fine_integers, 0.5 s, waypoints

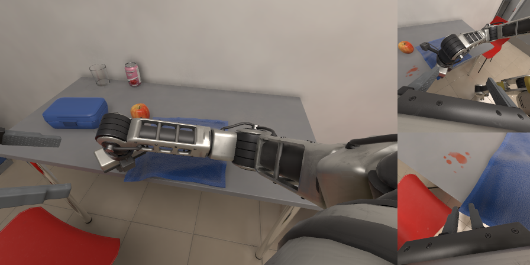R 521 -67 58, 38 1 -93, 3 -100 0, 24. L 399 35 267, -1 -82 -58, -100 0 0, 110. Camera 109 -47 513, 61 -42 -68, -57 -82 0
52084,-6685,5818,-30769,-519,-6058,2418,39872,3460,26709,16415,-16465,8485,11000

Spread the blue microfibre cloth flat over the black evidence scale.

50608,-14856,11992,-30743,390,-6553,6871,39867,3449,26715,16417,-16466,8486,11000
